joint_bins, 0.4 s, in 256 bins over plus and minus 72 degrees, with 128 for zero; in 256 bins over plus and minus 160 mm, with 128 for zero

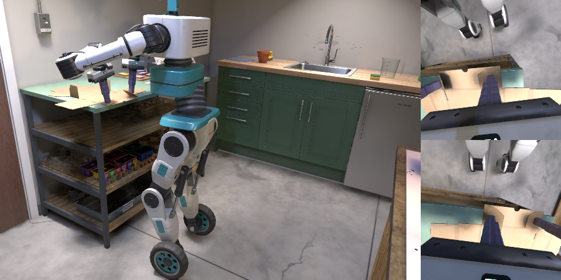R joints 102 36 -115 120 -90 61 -90, 371 -93 888, 3 15 -99, 13 98 15, 0. L joints 64 36 -74 111 -104 86 -117, 395 80 869, -3 -21 -98, 13 97 -21, 0. Torso joints 376. Base. Camera -658 1364 1307, 33 -87 -37, -93 -37 5

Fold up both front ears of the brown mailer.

122 129 126 127 121 122 128 0 141 125 130 128 135 146 140 30 128 128 128 128
